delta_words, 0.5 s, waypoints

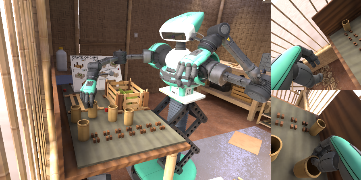R -211 407 881, 0 100 -1, -9 -1 -100, 0, tips 16 44 123, 21 57 123, 3 55 126, -10 40 66, -21 39 60. L 201 177 632, 0 100 0, 88 0 48, 24, tips 15 -27 125, 23 -67 125, 6 -66 125, -10 -40 66, -21 -39 59. Base. Camera 512, 2 32 95, 100 -8 0

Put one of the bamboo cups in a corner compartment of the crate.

R right 28 up 91 away 84 ccw 8t502517492i499492497m501496499r500501500l500501500 L right 0 close 1t500500500i500501500r500500500l500500500 B500500500
